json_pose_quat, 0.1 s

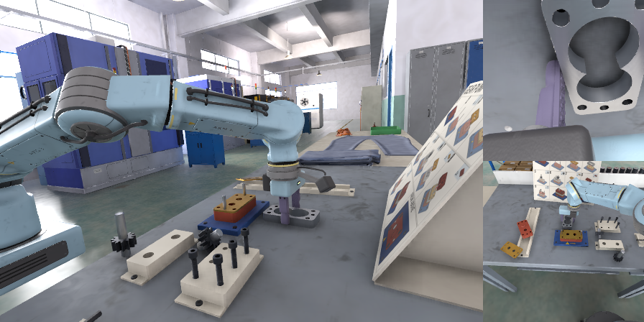R 315 -625 17, 0 0 -100, 100 -7 0, 58. Camera -171 -785 237, 87 46 -18, 45 -89 -8
{"arm": {"position": [0.315, -0.625, 0.017], "rotation": [0.001, 0.731, 0.682, -0.001], "gripper": 0.058}}

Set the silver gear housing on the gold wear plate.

{"arm": {"position": [0.315, -0.625, 0.020], "gripper": 0.048}}
